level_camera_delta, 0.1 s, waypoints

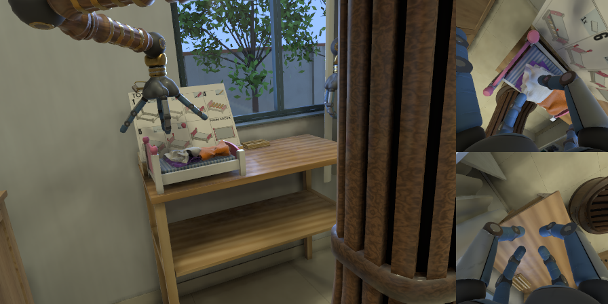R 476 235 1358, 0 100 0, -81 0 -59, 48, tips 0 -34 179, 34 0 178, 0 34 178, -34 0 178. L -238 186 1090, 1 100 1, -34 0 94, 42, tips 0 31 179, 145 0 158, 0 -31 179, -146 0 158. Base. Camera 1144, -2 26 97, 100 8 0

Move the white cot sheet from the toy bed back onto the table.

R501500500500500500501t500500500i500500500m500501500r500500500 L502507496500503499492t500497499i500500500m500505498r500500500 B500500500
